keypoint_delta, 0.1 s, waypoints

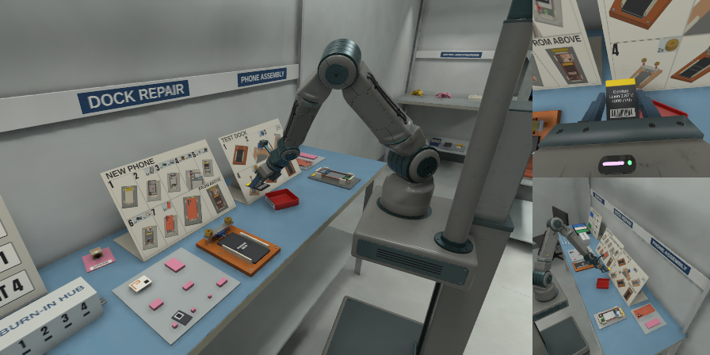R -41 504 1061, -51 77 39, 61 0 79, 57. Camera 614, -1 42 91, 100 1 0

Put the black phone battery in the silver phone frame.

R544499540507501508497502491
